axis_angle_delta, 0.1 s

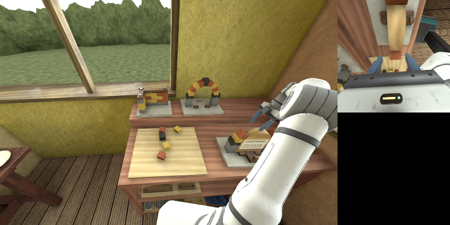R 556 -277 268, -10 36 -93, -97 -24 1, 65. Base. Head 8 39. Camera 8 162 753, 77 10 -63, 13 -99 0

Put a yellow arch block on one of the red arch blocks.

position: -0.5 5.7 -0.6; rotation: 0.46 0.08 0.88 2.0
base: 0.0 0.0 0.0
